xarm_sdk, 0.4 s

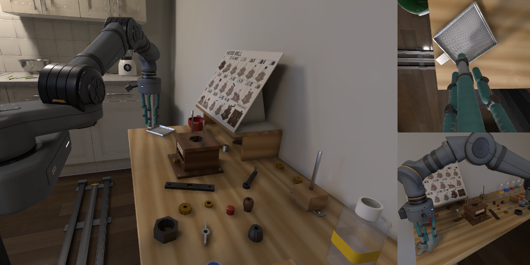R 412 505 51, -1 0 -100, 72 -70 -1, 34. Base. Camera 304 -489 381, 31 88 -36, 95 -31 4
arm.set_servo_cartesian([412.0, 505.3, 51.3, -179.7, 0.5, 46.0])
arm.set_gripper_position(226)
base.move(0.0, 0.0, 0.0)

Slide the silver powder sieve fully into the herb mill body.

arm.set_servo_cartesian([414.2, 556.6, 47.7, -179.5, -0.1, 39.5])
